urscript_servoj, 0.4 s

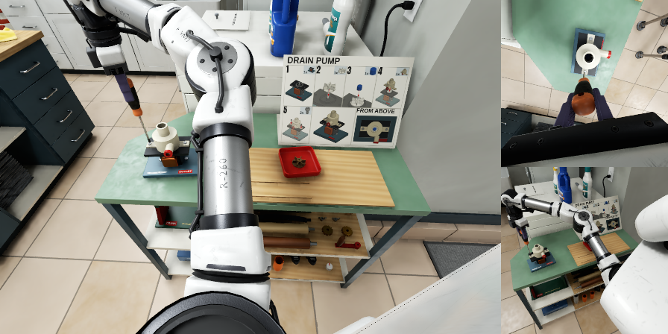R joints 28 113 -93 58 -67 100 120, 864 39 271, -1 2 -100, -100 -4 1, 31. Torso joints 600. Base. Head -24 48. Camera 242 -31 589, 61 -27 -74, -40 -92 0
servoj([0.4856, 1.9792, -1.6207, 1.0210, -1.1757, 1.7372, 2.0883])
rq_move(183)
set_torso([0.600])
set_base([0.000, 0.000, 0.0000])
set_head([-0.4122, 0.8379])

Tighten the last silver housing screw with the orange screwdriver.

servoj([0.5069, 1.9368, -1.5347, 1.0526, -1.2452, 1.7751, 1.1235])
rq_move(205)
set_base([0.000, 0.000, -0.0001])
